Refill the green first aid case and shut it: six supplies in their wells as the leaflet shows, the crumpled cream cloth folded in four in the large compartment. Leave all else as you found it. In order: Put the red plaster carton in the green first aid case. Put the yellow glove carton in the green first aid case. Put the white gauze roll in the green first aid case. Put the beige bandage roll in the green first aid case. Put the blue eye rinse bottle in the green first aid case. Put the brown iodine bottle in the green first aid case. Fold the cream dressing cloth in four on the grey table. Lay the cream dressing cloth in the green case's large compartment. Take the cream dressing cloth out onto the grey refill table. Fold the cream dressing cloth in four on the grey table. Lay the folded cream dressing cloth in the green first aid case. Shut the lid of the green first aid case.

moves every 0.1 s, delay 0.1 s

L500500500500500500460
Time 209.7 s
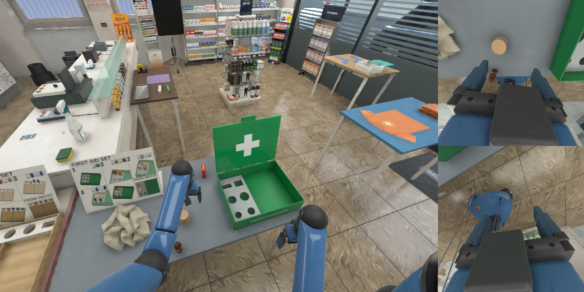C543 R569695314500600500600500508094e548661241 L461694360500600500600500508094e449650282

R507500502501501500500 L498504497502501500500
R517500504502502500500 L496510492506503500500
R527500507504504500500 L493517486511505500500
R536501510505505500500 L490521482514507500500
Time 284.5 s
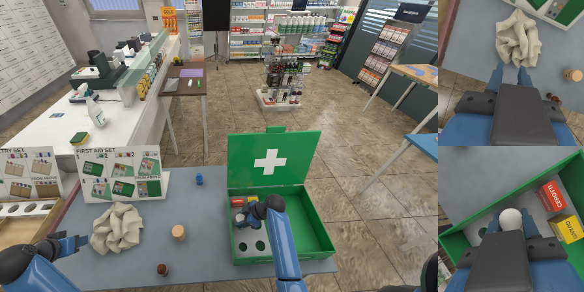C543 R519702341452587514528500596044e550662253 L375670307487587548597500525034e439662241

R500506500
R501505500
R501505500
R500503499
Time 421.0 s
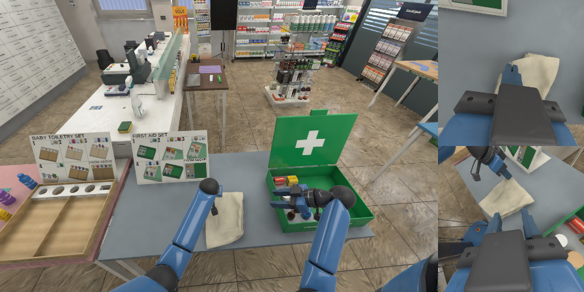C543 R550663346426558533540500592045e558660263 L489697374503588548600497498002e456654273

R500490506501498504500 L499451500518504499500
R499489506502498504500 L499450500518504499500
R498489505502498504500 L499447500517505498500
R498488505502498504500 L499445500517506498500
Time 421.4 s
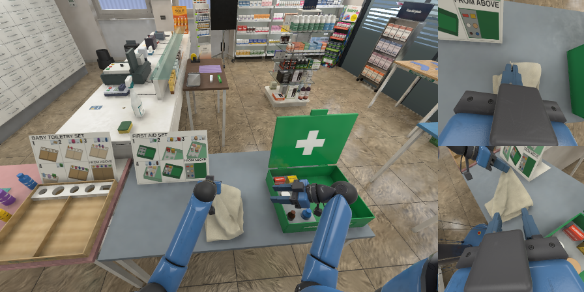C543 R550659349421553531537500593045e560659266 L489675373507572569600497492002e453658263

R497488506501498503500 L498445500516506498500
R495488507501498503500 L499445500514507498500
R495488507 L499446500513508498500
R495488507501499502500 L499448501511509498500
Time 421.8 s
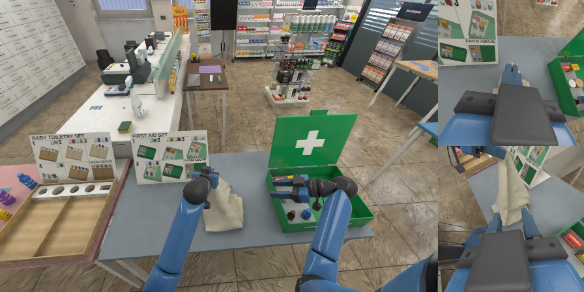C543 R549653352418548530534500594045e562658270 L488651373517554582598497482002e452659261

R494488506501498502500 L499451501509509498500
R493488505501498501500 L499453500508509499500
R493489505 L499455500506510499500
R493489506500498500500 L499456501505510499500
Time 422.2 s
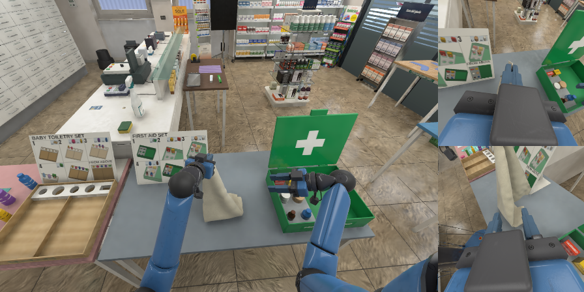C543 R546648354416546528532500595045e563657274 L488630374529541586595499469002e451657265

R492488506 L499456501504511499500
R491488506500498500500 L499456501503511499500
R490489506 L499456501502512499500
R490489506500499499500 L499457501501513499500
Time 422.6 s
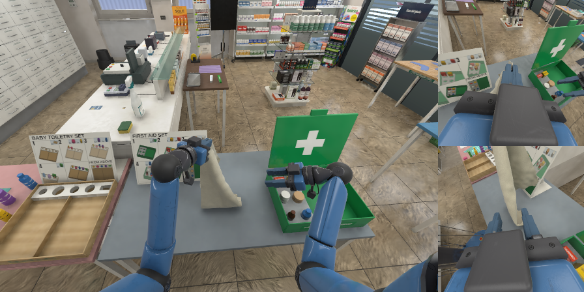C543 R543643357415546526529500596045e564655278 L487610374543535583589500454002e451653278

R490488506500498499500 L499457501501513500500
R489488506500498499500 L499457501500513500500
R489488506 L498456501500513500500
R489488506499499499500 L498456501500513500500
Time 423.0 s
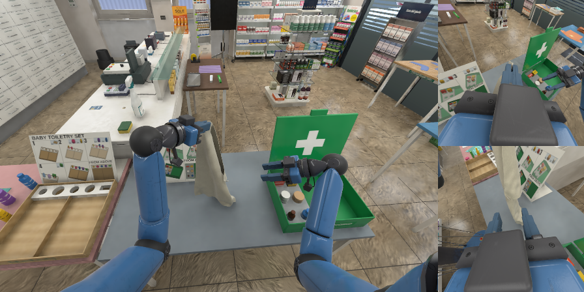C543 R538638360415547524527500596045e563654283 L487591374559534573578500438002e449642295

R489488506499498499500 L498457500500514500500
R490488506500498499500 L498457500500514500500
R490488506500499499500 L498457500500513499500
R490488505500499499500 L498458500500512499500
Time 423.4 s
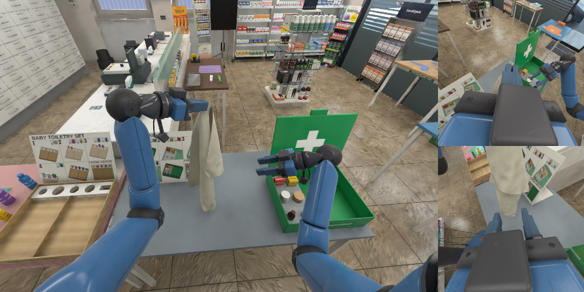C543 R533633362415549522525500597045e563651288 L486572375572535560564500423002e443626311

R491490504500499499500 L498466500500510500500
R494493503500499499500 L499475500500508500500
R497496502 L500486499
hold
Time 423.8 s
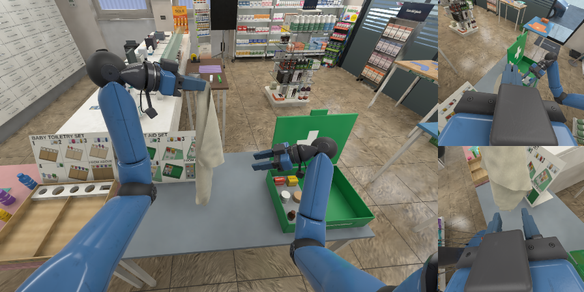C543 R530629364416550520523500597045e562649292 L485557375581535548551500414002e439612320

hold
hold
L500500500501501500500
hold
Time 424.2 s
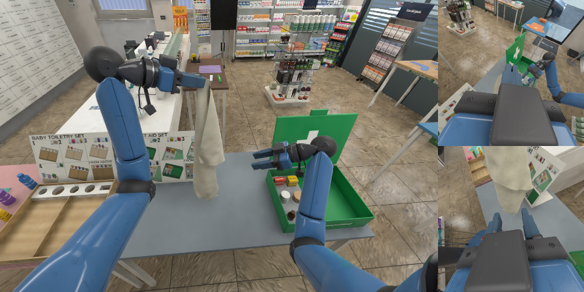C543 R529629365416550520523500597045e562649293 L485556375581534547550500414002e439611320

L500499500500500500500
hold
L500500499
L500500499
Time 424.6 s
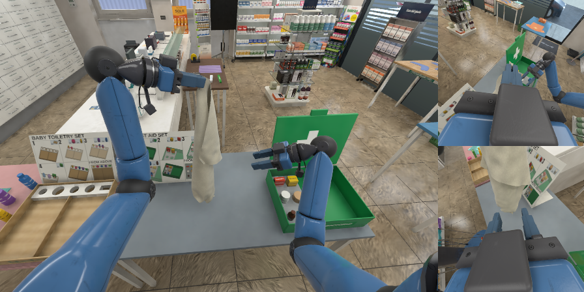C543 R529629365416550520523500597045e562649292 L485556375581534547550500413002e439611320

hold
hold
hold
hold
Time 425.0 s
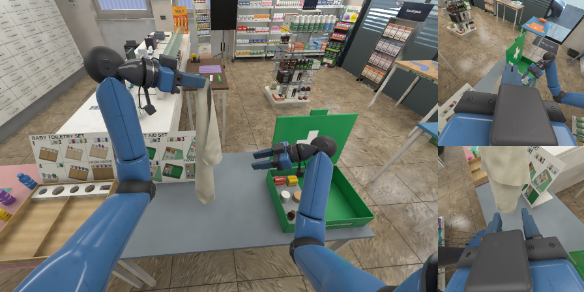C543 R529629365416550520523500597045e562649293 L485556375581534547550500413002e439611320

hold
hold
hold
hold
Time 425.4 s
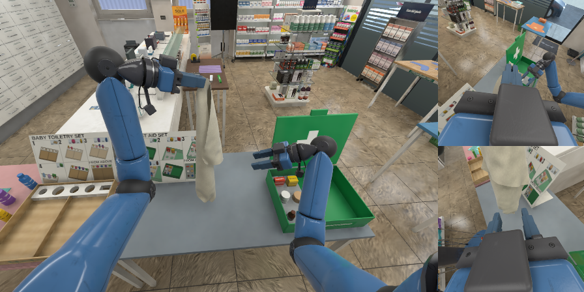C543 R529629365416550520523500597045e562649293 L485556375581534547550500413002e439611320

hold
hold
hold
hold
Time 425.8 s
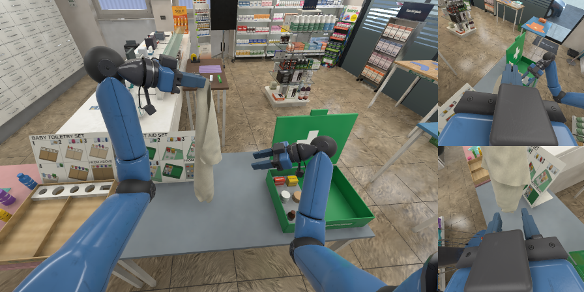C543 R529629365416550520523500597045e562649293 L485556375581534547550500413002e439611320

hold
hold
hold
hold
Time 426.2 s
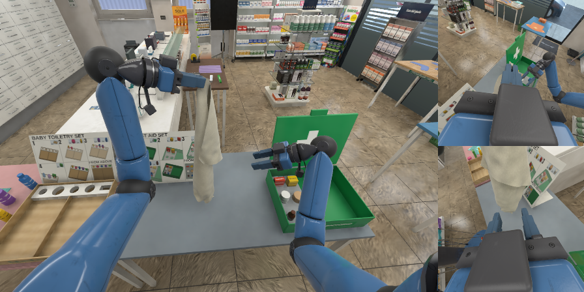C543 R529629365416550520523500597045e562649293 L485556375581534547550500413002e439611320

hold
hold
hold
hold
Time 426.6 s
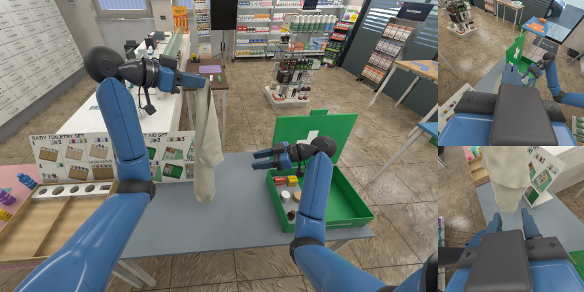C543 R529629365416550520523500597045e562649293 L485556375581534547550500413002e439611320

hold
hold
hold
hold
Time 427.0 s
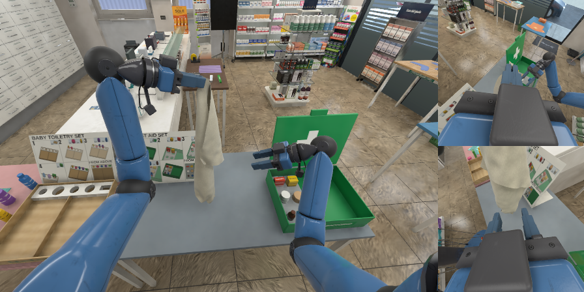C543 R529629365416550520523500597045e562649293 L485556375581534547550500413002e439611320

hold
hold
hold
hold
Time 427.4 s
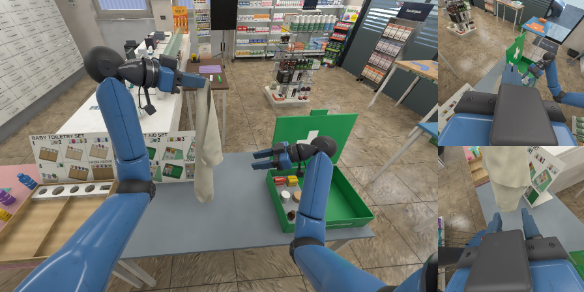C543 R529629365416550520523500597045e562649293 L485556375581534547550500413002e439611320

hold
hold
hold
hold
